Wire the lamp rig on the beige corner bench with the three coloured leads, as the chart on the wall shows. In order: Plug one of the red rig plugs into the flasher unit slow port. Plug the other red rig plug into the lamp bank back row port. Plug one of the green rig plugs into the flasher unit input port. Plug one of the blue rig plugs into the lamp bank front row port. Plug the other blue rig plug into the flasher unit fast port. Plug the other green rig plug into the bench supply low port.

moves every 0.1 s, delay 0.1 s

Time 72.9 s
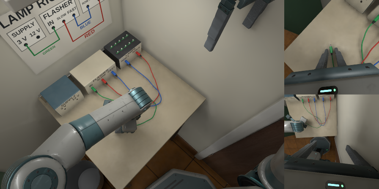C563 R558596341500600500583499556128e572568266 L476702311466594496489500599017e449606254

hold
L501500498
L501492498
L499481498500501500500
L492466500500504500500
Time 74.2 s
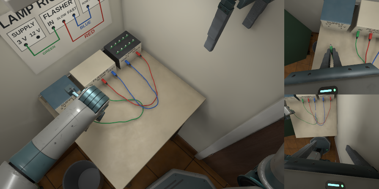C563 R558596341500600500583500556128e572568266 L445687316471594516548500588010e430609231

L451513512500524501500
L466519512500514501500
L480520511
L491514507
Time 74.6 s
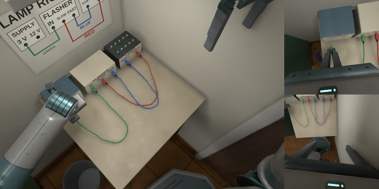C563 R558596341501600500583499556128e572568266 L429691320476594523569500572010e421619223

hold
hold
L501499500
hold
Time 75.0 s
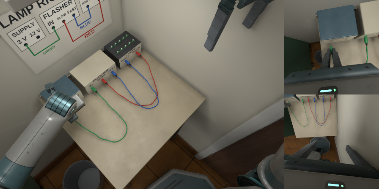C563 R558596341500600500583500556128e572568266 L427694321476594523570500572010e420622224

hold
L500498502
L499497504
L498497506
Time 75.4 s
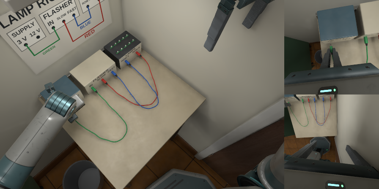C563 R558596341501600500583499556128e572568266 L427694322476594523570500572010e420622224

L497497506
L495498506
L494498506
L493498507
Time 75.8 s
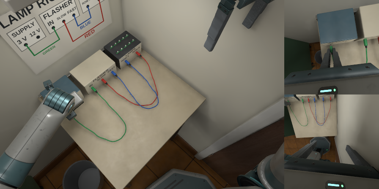C563 R558596341500600500583499556128e572568266 L425693324476594523570500572010e420622226

L492499509
L491499509
L490499510
L493499507502501502500
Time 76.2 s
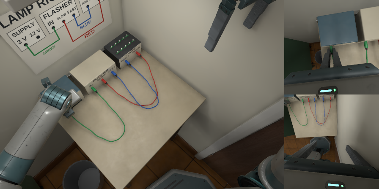C563 R558596340500600500583499556128e572568266 L424693325477595522570500572010e421623228

L494499506
L497499503e500497497
L500499501503500502500
L502499499
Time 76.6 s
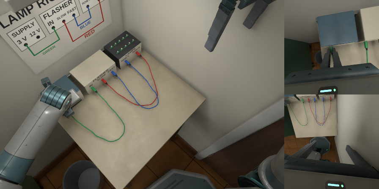C563 R558596340500600500583500556128e572568267 L424693325477595522570500571010e421624228

L503498499
hold
L502498499
hold
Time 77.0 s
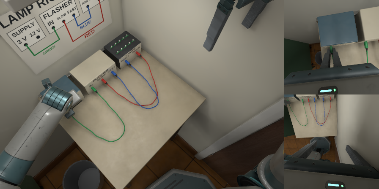C563 R558596341501600500583499556128e572568267 L424694325476594524570500572010e420622227

hold
hold
L503498499500500500519
hold
L502498499
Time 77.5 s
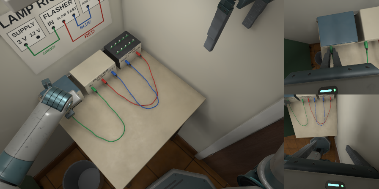C563 R558596341501600500583499556128e572568266 L424694325476594524570500571018e420622227

hold
L501498499
L502491498
L505481496
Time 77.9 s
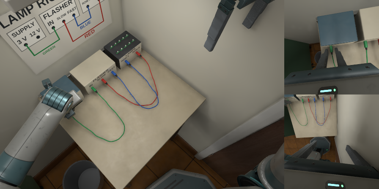C563 R558596341501600500583499556128e572568266 L424693325476594524570500571029e420622227

L509468493
L514458488
L520451482e510475486
L526449477
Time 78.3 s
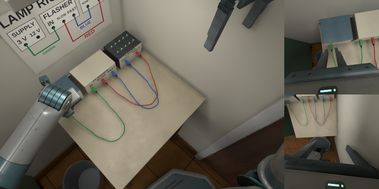C563 R558596341501600500583499556128e572568266 L427683322476594524570500571029e421619224

L531451473
L533456470
L528466474
L522475480
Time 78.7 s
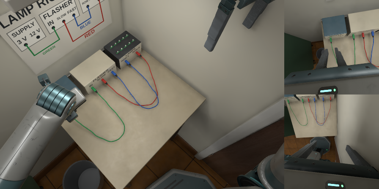C563 R558596341500600500583500556128e572568266 L436667313475594524570500571029e425610217

L513486489
L506493495
hold
hold
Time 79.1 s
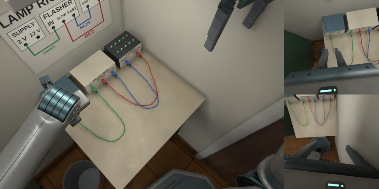C563 R558596341501600500583499556128e572568267 L440662309476594524570500571029e426607214

hold
hold
hold
hold
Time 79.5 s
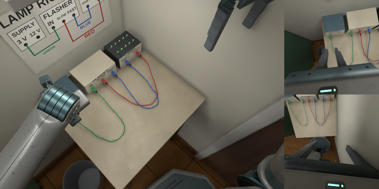C563 R558596341500600500583500556128e572568267 L440662309476594524570500571029e426607214

hold
hold
hold
hold
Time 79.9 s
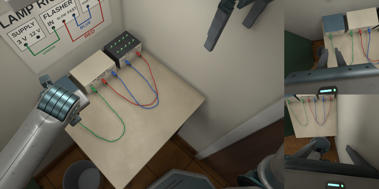C563 R558596341501600500583499556128e572568267 L440662309476594524570500571029e426607214

done
